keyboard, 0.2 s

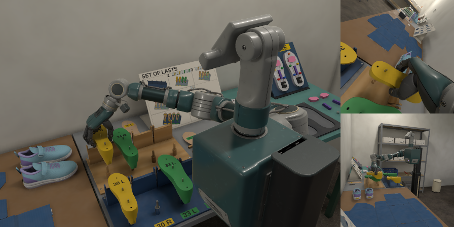R -286 719 951, 0 100 1, -89 0 -45, 49, tips 16 13 124, 24 76 125, 6 78 125, -10 42 56, -22 42 51. Base. Camera 880, -1 53 85, 100 3 0

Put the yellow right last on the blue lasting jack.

> d27 r22 s23 x14 thumb -1 1 0
